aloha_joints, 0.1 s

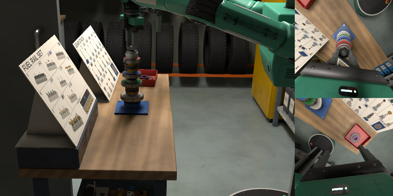R joints 111 31 -96 82 -72 98 2, 650 -169 1181, 0 0 -100, 75 -66 -1, 99. L joints 113 18 -106 67 113 -91 87, 702 95 1157, 0 0 -100, -64 77 0, 31. Torso joints 650. Camera 492 1648 1540, 9 -93 -36, -100 -10 1
[1.973, 0.308, -1.851, 1.178, 1.973, -1.580, 1.517, 0.29, 1.946, 0.546, -1.675, 1.429, -1.265, 1.702, 0.036, 0.90, 0.650]

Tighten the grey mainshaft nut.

[1.947, 0.316, -1.805, 1.182, 1.935, -1.602, 1.017, 0.00, 1.947, 0.545, -1.675, 1.429, -1.265, 1.703, 0.036, 0.90, 0.649]
